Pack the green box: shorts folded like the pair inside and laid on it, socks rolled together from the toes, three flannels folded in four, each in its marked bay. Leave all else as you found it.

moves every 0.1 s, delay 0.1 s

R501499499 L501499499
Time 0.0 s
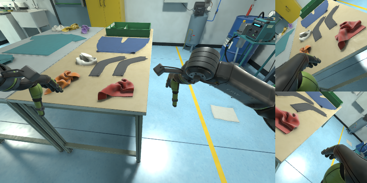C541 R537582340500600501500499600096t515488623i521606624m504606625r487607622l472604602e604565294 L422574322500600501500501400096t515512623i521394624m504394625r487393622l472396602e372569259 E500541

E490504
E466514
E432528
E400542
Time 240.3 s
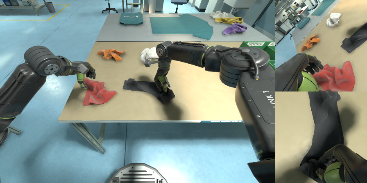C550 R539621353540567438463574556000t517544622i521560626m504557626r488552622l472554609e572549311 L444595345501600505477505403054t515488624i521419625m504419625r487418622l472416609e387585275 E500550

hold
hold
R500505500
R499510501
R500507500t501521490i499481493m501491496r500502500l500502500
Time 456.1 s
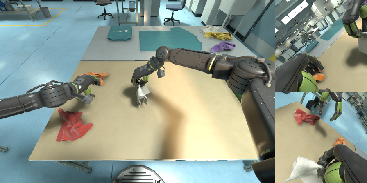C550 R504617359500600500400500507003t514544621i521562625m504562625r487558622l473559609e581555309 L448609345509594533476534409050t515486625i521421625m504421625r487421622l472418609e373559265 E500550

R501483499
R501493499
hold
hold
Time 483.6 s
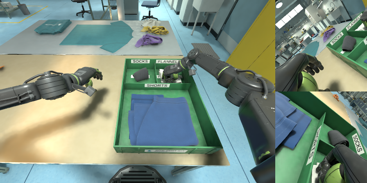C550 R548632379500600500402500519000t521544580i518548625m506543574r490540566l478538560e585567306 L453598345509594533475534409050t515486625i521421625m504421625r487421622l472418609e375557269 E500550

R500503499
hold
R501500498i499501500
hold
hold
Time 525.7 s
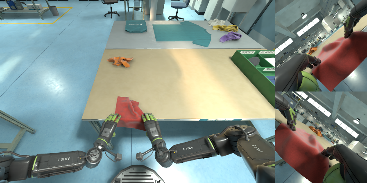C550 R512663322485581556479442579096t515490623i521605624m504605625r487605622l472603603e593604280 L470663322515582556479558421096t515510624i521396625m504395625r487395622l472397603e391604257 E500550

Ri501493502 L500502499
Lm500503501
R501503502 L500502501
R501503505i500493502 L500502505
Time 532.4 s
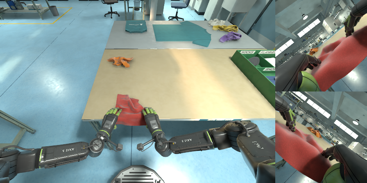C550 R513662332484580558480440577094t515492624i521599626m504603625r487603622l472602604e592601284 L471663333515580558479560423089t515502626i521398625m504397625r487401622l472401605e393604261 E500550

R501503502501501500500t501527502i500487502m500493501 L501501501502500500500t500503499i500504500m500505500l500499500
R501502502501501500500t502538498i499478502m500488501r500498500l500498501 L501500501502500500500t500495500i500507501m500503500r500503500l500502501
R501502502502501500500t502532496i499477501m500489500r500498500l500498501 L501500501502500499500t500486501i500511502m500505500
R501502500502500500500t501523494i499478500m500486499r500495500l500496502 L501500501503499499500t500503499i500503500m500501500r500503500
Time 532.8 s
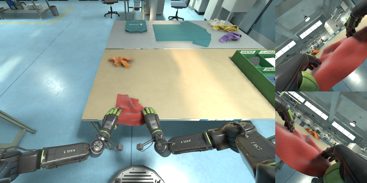C550 R513662333484577562481436575058t516523626i521595627m504596626r487597622l472597606e592602283 L471662333516578561480563425082t515497626i521401625m504400625r487403622l472402606e394605261 E500550

R501502501501500500500t500514496m500489499 L501499501503499500500t500493500i500508501m500505500r500503500l500502501
R500501502501501500500t499502498i500484499r500493500l500496501 L501499501502500500500t501480498i499515501m500508500e502500503
R500501502501501500500t499484499i500496499m500499500r500499500l500498501 L501499502502500499500t502465495i499521501m500512500r500503500l501503501
R501501502501501500500t499485499i500495499m500497500r500495500l500498501 L501500502503500499500t502471493i500521499m500511499r500504500l501504502
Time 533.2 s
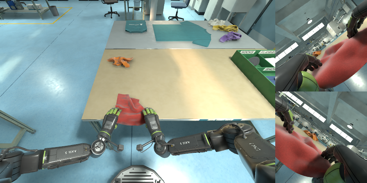C550 R513662334484574565482433572054t516521625i521591626m504590625r487591622l472593608e591603282 L471662334516575564481566427066t515487626i521407626m504405625r487406622l472404607e395606261 E500550

R502501500503501502500t499482499i500501500m500502500r500501500l500499500 L500500500504499498500t502475491i500526496m500517498r500514500l500514502
R503500499505501504500t499494500i500497500m500499500r500498500l501498501 L500499499506499497500t501484495i500521498m500514499r500514500l499511502
R503499498507501504500t500497500i500499500m500501500r500502500l500501500 L501498498507499496500t500488496i500516498m500510499r500509500l499506501
R503498497508501505500t500501500i500498500r500501500l500502499 L501498497506499495500t500496499i500509500m500506500l500499500
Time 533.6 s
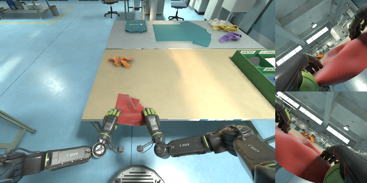C550 R513662334482570569485429568071t515504624i521591625m504590625r487589622l473590609e590605281 L471661334518569570484572433046t516478624i521417625m504416625r487417622l472417609e397608260 E500550

R503498496508501505500m501500500r500501500l500501500e495505497 L501497496506498495500t499513500i500495500m500495500r500493500l501493499
R503497497509501505500t500501500i500499500m500499500r500499500 L501497495507498495500t500512501i500496501m500496501r500495500l501494500
R503496497509501505500l500501500 L500497495508499495500t500516500i500491500m500493501r500493500l501495500
R504497496508502505500t500502500i500498500l500499500 L500498497508499495500t500505500i500500499m500501501r500501500l501502501
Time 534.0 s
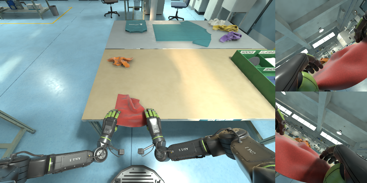C550 R514661333479560577491420559069t515505624i521589625m504589625r487590622l473591609e588607279 L471661333521559578491580441056t515487624i521416626m504415625r487415622l472411609e399611258 E500550

R503497496507501504500t500505500i500497500m500499500r500494500l500494501 L501497496506499496500t500502500i500500499m500501500r500500499l500502500
R502497496505501503500t500513500i500493500m500497500r500494500l500495500 L501497495504499498500t500498500i500501500l499500500
R502497495503501502500t500504500i500497500m500499500r500494500l499497499 L501496495503499498500t500495500i500502500m500501499r500506500l499505499
R501496495503501502500t501513499i500491500m500494500r500495500l499499498 L501496495503500498500t501489499i500506500m500502499
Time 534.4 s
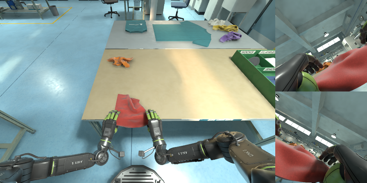C550 R515659332477550583497414551057t515513624i521584625m504587625r487584622l474582611e587610277 L471659332524550583497586449063t515492624i521414625m504415625r487414621l473414610e401613257 E500550

R502495495503500502500t500499500i500498500r500499500l499503498 L501496495503500499500t500494500i500504500m500502500r500506500l500504499
R502496495503500502500m500499500r500499500l500501499 L501496494503500499500t501483498i500510500m500507500r500504500l500503500
R502495495t500507500i500497500m500499500r500496500l500496500 L501495494t500498500i500502500m500500501
R500496495t500509499 L501496495501499499500t500491499i500506500m500503500r500503500l500504500
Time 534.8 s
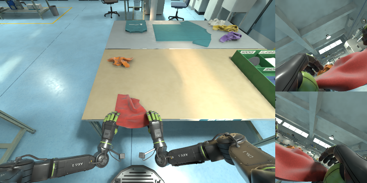C550 R516658330476546585500412547053t515513624i521580625m504583625r487581622l472584609e587611276 L472658330524546585499588452048t515482624i521421625m504418625r487421621l472419609e402613256 E500550

R500496496t500509499i500495500m500498500 L501496495t499506501i500499500m500503500r501500500l500500499
R501495496t500498500i500499500m500495500 L501495495t499503501i500501500m500501500r500501500l500500499
R501495496t500497501i500499500m500495500r500499500l500499500 L500494495t500501500i500501500m501500500r500504500l500504500
R501495496t500498501i500498500m500495500r500498500l500498500 L500495495t500499500i500501500m500501500r500501500l500503500
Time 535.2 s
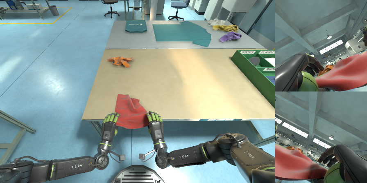C550 R516656328476546586500412547042t515520624i521576625m504580625r487577622l472579609e588610275 L472656328524546586500588453044t515481624i521424625m504421625r488423622l472421609e401613255 E500550

R500496497t500501500m500495500r500497500l500497500 L500496496i500502500m500505500r500502500
R501497498t500506499i500497500m500499500r500495500l500495500 L500497498t500499500i500503500r500502500l500501500
R500497500t501516497i500492499m500497499r500495500 L501497500t500498500i500503500m500505500r500503500l500502500
Rt500506500i500497500m500498500r500495500l500496500 L501498501t500496500m500501500r500504500l500504500
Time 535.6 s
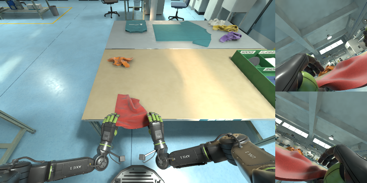C550 R516655328476546586500412547038t515521624i521574625m504575625r487574622l472575609e589610275 L472655327524546586500588453039t515480624i521426625m504425625r488426622l472424609e400613254 E500550

R500498500t501512498i500493499m500494499r500496500l500496500 L500498501t501486497i500506499m500503499r500504500l500504500
Rt499494502i500500501m500496501r500499500l500499500 L500498500t500494499i500503499r500504500l500504500
R501498500t500503500i500497500m500499500r500497500l500497500 L500498500t501483496i500510498m500507499r500504500l500504500
Rt499492502i500502501m500499501r500501500l500501500 Lt500500501i500500501m500500501r500502500l500502500
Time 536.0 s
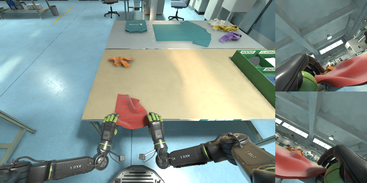C550 R516655328476546586500412547024t516530624i521567625m504570625r487569622l472571609e589610275 L472654327524546586500588453024t516470623i521432624m504429624r488432622l472430609e400613255 E500550

Rt500495500i500502500m500499500 Lt501490497i500506499m500503499r500502500l500502500
Lt499512503i500495502m500499501r500497500l500497500
Rt500498500 Li500496501
hold
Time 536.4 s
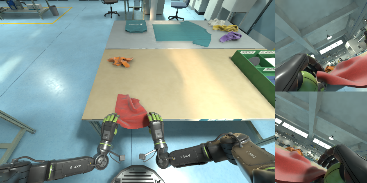C550 R516654328476546586500412547030t515524624i521569625m504569625r487569622l472572609e589610275 L472654328524546586500588453021t516468623i521434625m504431625r488432622l472430609e400613255 E500550

hold
Lt500501500
hold
Rt500503500i500499500r500495500l500495500 Lt500502500i500498500m500499500r500498500l500498500
R500500498t501513497i500494499m500497499 L499500500
R500501497t500505500i500496500m500495500l500495500 L499501500t500504500i500496500m500497500r500496500l500496500
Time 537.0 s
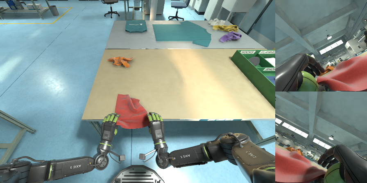C550 R516654328476546586500412547030t515525624i521569625m504569625r487568622l472571609e589610275 L472654327524546586500588453031t515476625i521430626m504430626r488430622l472428609e400613255 E500550

R500501496t500502500i500496500r500498500 L498502501
Rt499500501i500497500m500496500r500496500l500496500 L499502501t500504500i500496500m500496500r500496500l500496500
R500500497i500496500m500495500 L499501501
R500501497t500503500i500496500m500495500r500495500l500495500 L498501500t500504500i500497500m500496500r500497500l500496500
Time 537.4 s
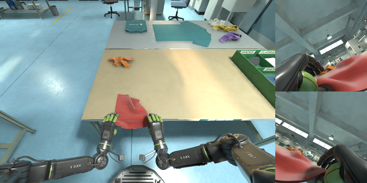C550 R516655327476546586500412547018t515531624i521564625m504564625r487563622l472565609e589610275 L471655328524546586500588453038t515480625i521426626m504427626r487425622l472424609e400613255 E500550

R500501497t500504500i500496500m500495500 L498502500
R500501497i500496500m500495500r500494500l501495500 L498502500t501504500i500496500m500496500r500496500l500496500
R501501497t500504500i500496500m500495500r500494500l501495500 L499501501r500497500
R501500497t500504500i500496500m500495500r500494500l500495500 L499501501t500505500i500495500m500496500r500495500l501497500
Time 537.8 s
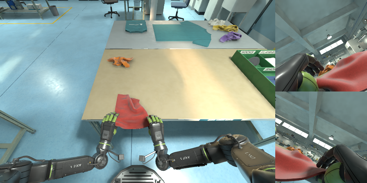C550 R516656327476546586500412547010t515534624i521559625m504559625r487559622l472560609e588611274 L471656329524546586500588453045t514483625i521423626m504423626r487423622l472420609e400613255 E500550

Rt500505500i500495500m500494499r500494499l500495500 L499502500r500497500l500497500
Rt500506500i500495500m500493499r500494499l500495500 L499502499t500505500i500495500m500495500r500495500l501498500
Rt500507500i500494500m500493499r500495500l500495500 L500502499i500497500r500497500l500498500
Rt500503499i500493499m500498499l500496500 L500502499t500505500i500495500m500495500r500495500l500495500
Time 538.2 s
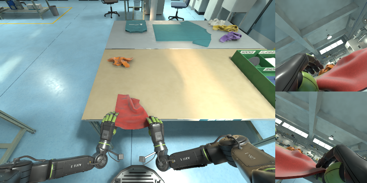C550 R516656326476546586500412547005t515535626i521555626m504556627r487550621l472553609e589611274 L470658329524546586500588453056t515489625i521417626m504418626r487417622l472416609e401613255 E500550

Ri500492498 L499503499i500497500
Rt501521493i499490496m501492496 L499503499t500505500i500495500m500495500r500495500l501497500
R500500500t503535486i498484493m501488495 L499502499l501499500
Rt505545477i497478489m501485493 L500502499t500505500i500495500m500495500r500495500l500496499
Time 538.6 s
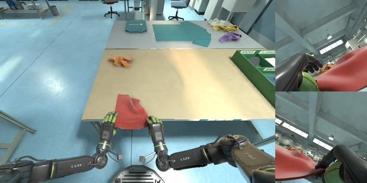C550 R516656326476546586500412547004t516534626i522552626m504555626r487547622l472549609e589611274 L469659329524545586500588453066t515494625i521412626m504412626r487412622l472410609e401614255 E500550

L499502499r500497500
Ri495478489 L501502499r500498500l499496499
Ri497477489 L506501500r500499500
L512500500t500501500i500499500m500499500r500499500l500498499
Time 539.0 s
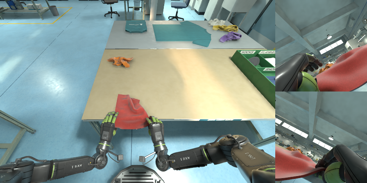C550 R516656326476545586500412547001t515538625i521554626m502554626r487547622l472549609e589611274 L469660329524545586500588453076t515498625i521408626m504408626r487407622l472407608e402614255 E500550

L514500500r500499500e508504505
L512500499
hold
hold
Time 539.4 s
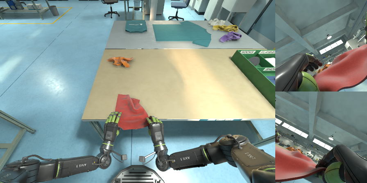C550 R516656326476545586500412547001t515538625i521554626m502554626r487547622l472549609e588611274 L474661329524545586500588453077t515499625i521407626m504407626r487407622l472405607e405616257 E500550

hold
L500498500t500498500r500505500l500505502
L500497500t501488501i500505501m500503500
L500496500t500496500i500504500m500504500r500503500l500503501
L501496500t500498500m500505500r500503500l500502501
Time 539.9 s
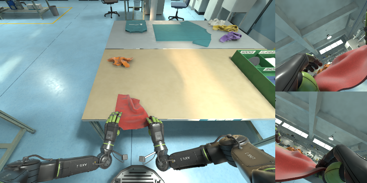C550 R516656326476545586500412547001t515538625i521554626m502554626r487547622l472549609e589611274 L475660329524546586500588453073t515496625i521408626m504408626r487410622l472409608e405616257 E500550

L501496500t500501499i500501499m500504500r500502500
L500496500t500498500i500503500m500505500r500504500l500504500
L500496500t500497500i500504500l500503500
L500496500t500494500r500505500l500504500
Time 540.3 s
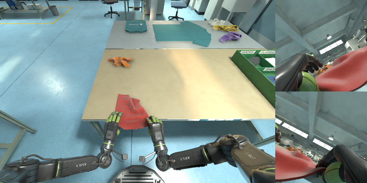C550 R516656326476545586500412547001t515538625i521554626m502554626r487547622l472549609e589611274 L475659330524546586500588453065t515493625i521412626m504413626r487413622l472412609e405615257 E500550

L500496499t501482498i500509499m500504499r500504500l500503500
L500496498t500497500i500504500m500505500r500504500l500504500
L500496497t500501500i500501500m500501500r500504500l500504500
L500496496t500496500i500504500m500503500r500507500l500506500
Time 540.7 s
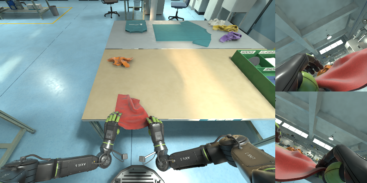C550 R516656326476545586500412547001t515538625i521554626m502554626r487547622l472549609e589611274 L475658329524546586500588453047t516481624i521420625m504418625r487418622l472417609e404615257 E500550

L500496496t500499500i500504500m500504500r500503500l500502500
L501496497t500491499i500505500r500504500l500503500
L501496497t499500500i500503500m500504500r500502500
L500496497t500493499i500504499r500505500l500505500
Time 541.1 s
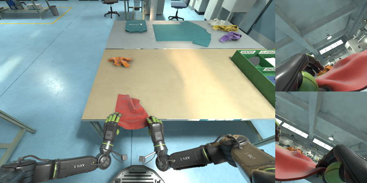C550 R516656326476545586500412547001t515538625i521554626m502554626r487547622l472549609e589611274 L475656328524546586500588453043t515481624i521423625m504422625r487424622l472421609e403614256 E500550

L500497497t501482496i500511498m500505499r500504500l500505500
L501497498t500497500i500504500m500505500r500504500l500505500
L501498498i500502501m500505500
L500498498t500501501i500500501m500501500r500504500l500503500
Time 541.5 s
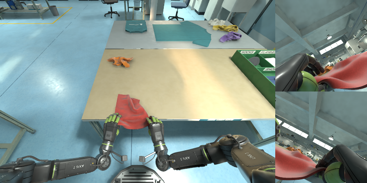C550 R516656326476545586500412547001t515538625i521554626m502554626r487547622l472549609e589611274 L475655327524546586500588453023t516468622i521432624m504428625r487429622l472427609e402614256 E500550

Lt501485496i500508498m500503499r500504500l500503500
L500498498t500498501i500505500m500505500r500505500l500504500
Lm500504501r500503500
L500498498t499504502i500501501m500504500r500504500l500505500
